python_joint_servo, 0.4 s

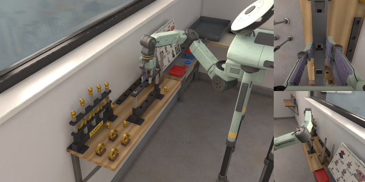R joints 34 114 -74 101 -63 100 -17, 647 174 209, 0 0 -100, 100 0 0, 27. Torso joints 583. Base. Camera 5 1522 1096, 39 -74 -55, -88 -47 0
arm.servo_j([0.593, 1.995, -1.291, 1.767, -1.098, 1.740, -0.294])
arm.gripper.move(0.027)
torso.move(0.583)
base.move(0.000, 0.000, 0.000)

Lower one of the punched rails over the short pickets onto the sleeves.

arm.servo_j([0.610, 1.918, -1.372, 1.866, -1.180, 1.644, -0.263])
arm.gripper.move(0.000)
